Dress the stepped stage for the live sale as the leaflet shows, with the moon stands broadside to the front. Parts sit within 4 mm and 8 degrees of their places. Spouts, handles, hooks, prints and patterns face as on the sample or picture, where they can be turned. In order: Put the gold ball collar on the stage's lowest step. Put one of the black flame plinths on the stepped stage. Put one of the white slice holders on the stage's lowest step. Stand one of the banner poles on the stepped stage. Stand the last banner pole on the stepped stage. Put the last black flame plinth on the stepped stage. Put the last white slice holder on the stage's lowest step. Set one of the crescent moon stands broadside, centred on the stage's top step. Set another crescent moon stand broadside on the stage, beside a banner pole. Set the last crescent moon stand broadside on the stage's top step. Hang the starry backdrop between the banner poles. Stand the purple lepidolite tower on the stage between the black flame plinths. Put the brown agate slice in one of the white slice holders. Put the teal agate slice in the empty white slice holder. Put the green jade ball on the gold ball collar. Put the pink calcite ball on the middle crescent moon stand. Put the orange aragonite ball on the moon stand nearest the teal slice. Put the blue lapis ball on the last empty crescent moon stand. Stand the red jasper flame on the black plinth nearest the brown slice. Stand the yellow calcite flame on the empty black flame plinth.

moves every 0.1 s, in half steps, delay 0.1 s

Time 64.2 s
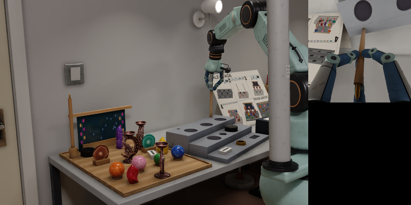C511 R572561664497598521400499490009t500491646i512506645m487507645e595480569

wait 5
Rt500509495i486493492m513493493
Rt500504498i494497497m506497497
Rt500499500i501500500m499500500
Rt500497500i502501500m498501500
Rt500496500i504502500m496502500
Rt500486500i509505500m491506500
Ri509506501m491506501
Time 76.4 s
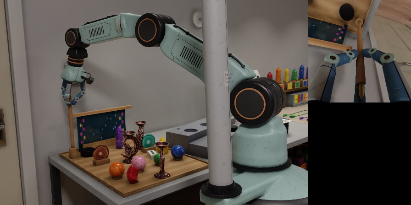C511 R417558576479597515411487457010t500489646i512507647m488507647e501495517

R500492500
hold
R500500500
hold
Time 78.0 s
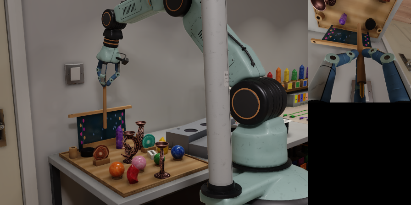C511 R453541588480597516407486466010t500489646i512507646m488507647e523473515

R590466530498524498500t500506497i492496496m508495495
R592472530498522498500m508495496
R594478530498522498500
R596486531498522498500
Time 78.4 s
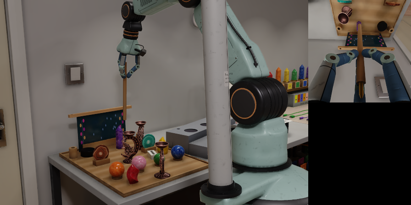C511 R473535594483597518402487482010t500489647i512507646m488507646e533466513

R594494532498522498500
R594504532498522498500
R594512532498522498500
R594522532498522498500
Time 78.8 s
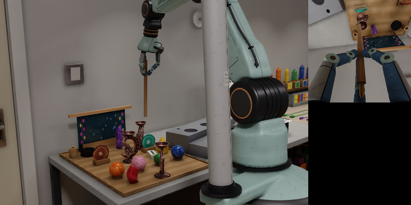C511 R494534601487597519401487499010t500489646i512507646m488507647e542463513

R590528530498522498500
R588534530498522498500
R582538528498522498500
R570538523498518498500
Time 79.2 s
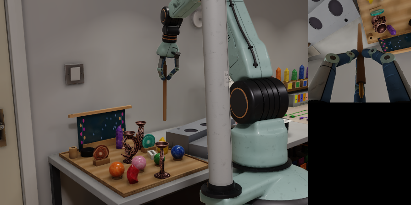C511 R517542608491598518402488518010t500489646i512507646m488507647e549463516

R553532518500512500500
R537524511500508500500
R524518506
R512510503
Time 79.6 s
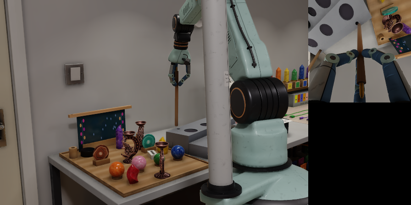C511 R525547611492598519404488524010t500489646i512507646m488507647e551464518

hold
hold
hold
R500500500500500498500t500508496i490494494m511494494
R500502498t500509496i489493494m512494494
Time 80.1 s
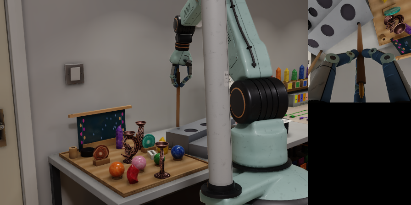C511 R526548611492598519404488524010t500489646i512507646m488507647e551464518

R500506496502500498500
R500510498
R500512500
R500512500
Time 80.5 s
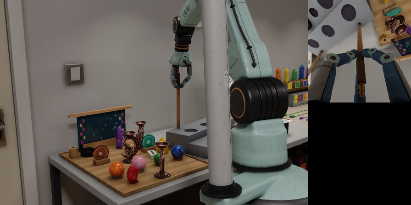C511 R526550611494598519404489524009t500489647i512506646m489508646e551464518

R500510500
R500500500t500509495i488493493m512492493
Ri487493492m513492492
Rt500510495
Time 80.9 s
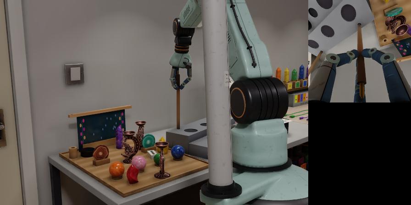C511 R526550610494598519404489524009t500489646i512507646m489508646e551464518

hold
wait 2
Rt500508496i489494494m511493494
R500498500498500500500
R500498502496500498500
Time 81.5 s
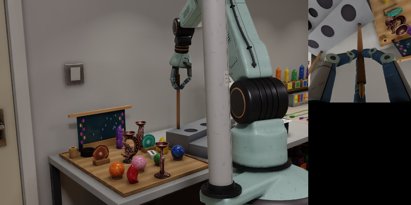C511 R526550611494598519404489524009t500489646i512506646m489507646e551464518

R500504502
R500510500
R500512498
R500510500
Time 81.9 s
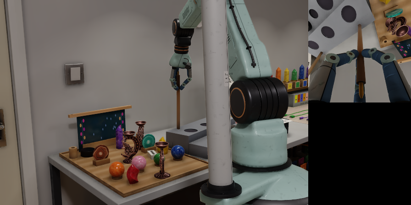C511 R526552611495598518403490524009t500489646i512506646m489507646e551465519

R500510500
R500512500
R500512500
R500510500
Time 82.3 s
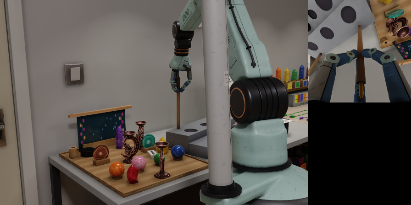C511 R526554611495598518403490524009t500489646i512506646m489507646e551465520

R500510500
R500512500
R500512500
R502510500
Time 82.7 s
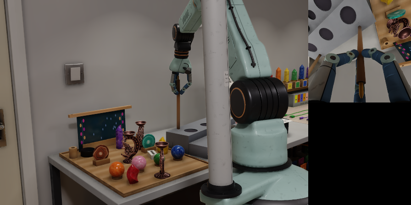C511 R526556611495598518403490524009t500489646i512506646m489507646e550466521

R502510500
R500510500
R500512500
R500512500
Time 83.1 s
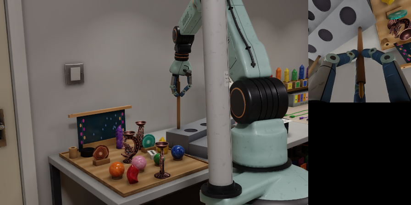C511 R526559611494598518403490524009t500489646i512506646m489507646e550466521

R500510500
R500510500
hold
R500500500t500509496i488494494
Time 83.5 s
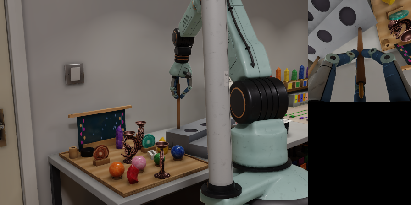C511 R526561611494598518403490524009t500489646i512507646m489507646e550467522

R500500500t500510495i487493493m513492493
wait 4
Rt500509495i488494493m511493493
Rt500504498i495497497m505497497
Rt500499500i501500500m499500500
Rt500497500i502501500m498501500
Rt500495500i504502500m496502500
Rt500487500i510506500m491505500
Rt500489500
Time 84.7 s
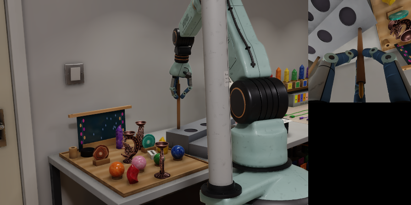C511 R526561611494598518403490524016t500485646i515508646m486509646e550467522

Ri505503500m495503500
Rt500498500
hold
hold
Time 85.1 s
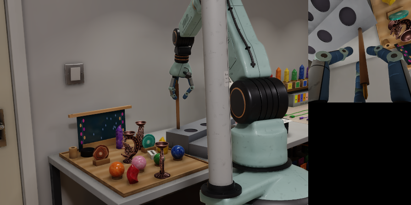C511 R526561611495598518403490524033t500476647i521512646m479512646e550467522

R500492500
R500478500
R500456500
R500434500
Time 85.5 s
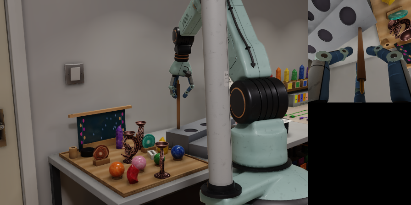C511 R526557611495598518403490524032t500476647i521512646m479512646e550466521

R500426500
R500436500t500497500i502502500m497501500
R488460495t500485500i512507500m487507500
R473490484t500481500i517510500m483510500
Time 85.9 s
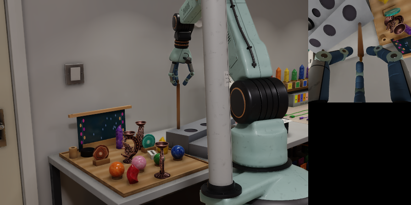C511 R526544611495598518403490524033t500475647i521512646m479512646e551464518

R454514473t500484500
R439528464
R427538459498502502500
R421542457498508500500
